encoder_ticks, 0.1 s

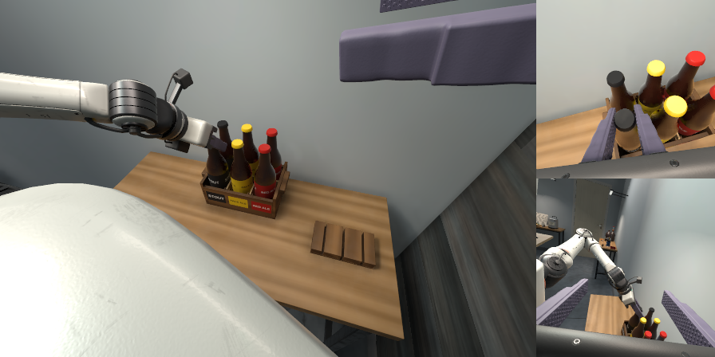R joints 64 -6 -15 109 -91 92 -13, 331 108 1333, -19 96 -22, 97 22 9, 128. L joints 52 110 -65 138 -129 50 67, 405 455 1004, 63 19 -75, 28 -96 0, 30. Torso joints 397. Base. Camera 132 51 1366, 53 44 -73, 63 -77 0
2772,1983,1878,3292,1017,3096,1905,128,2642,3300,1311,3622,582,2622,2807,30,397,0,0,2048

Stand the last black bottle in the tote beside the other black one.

2772,1983,1878,3292,1017,3096,1904,128,2641,3298,1309,3620,578,2621,2809,46,397,0,0,2048
